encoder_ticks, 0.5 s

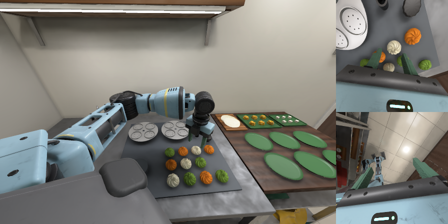R joints 45 124 11 120 -47 95 -149, 315 -386 1152, 0 0 -100, 0 -100 0, 110. L joints 113 48 -82 98 87 -95 58, 532 264 912, 0 0 -100, 13 -99 0, 54. Torso joints 387. Base. Head 49 32. Camera 181 67 1312, 56 64 -52, 75 -66 0
2555,3464,2175,3417,1518,3134,351,110,3329,2593,1120,3164,3037,970,2703,54,387,0,0,2048,2603,2407

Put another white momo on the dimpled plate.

2557,3465,2176,3416,1519,3135,350,110,3330,2580,1121,3156,3035,971,2707,54,386,0,0,2048,2603,2407
